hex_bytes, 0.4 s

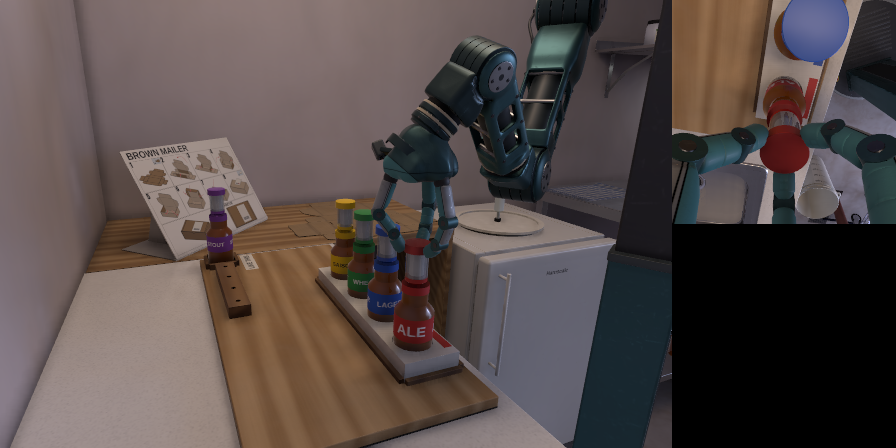R 114 199 583, 1 100 0, 100 -1 4, 31, tips 0 -23 151, 20 12 151, -22 13 151. Base. Camera 1314, 0 28 96, 100 0 0

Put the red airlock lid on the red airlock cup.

80080587C800800800E3F8008008007F48017FF800800800800800800
